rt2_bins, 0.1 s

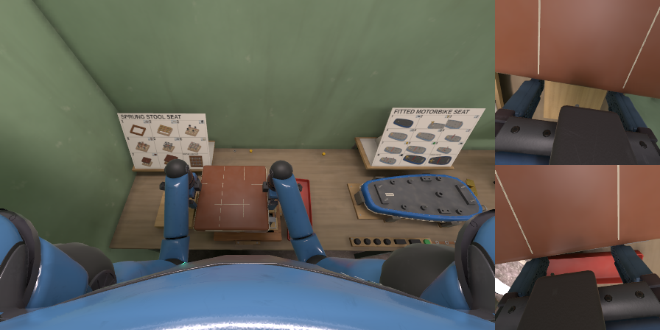R 410 -100 185, -1 6 -100, 100 -1 -1, 94. L 414 228 188, 0 -5 -100, -100 1 0, 94. Base. Head 0 58. Camera 100 0 946, 53 0 -85, 0 -100 0

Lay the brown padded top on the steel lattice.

0 129 116 128 128 128 128 1 128 116 128 128 128 128 1 128 128 128 128 128
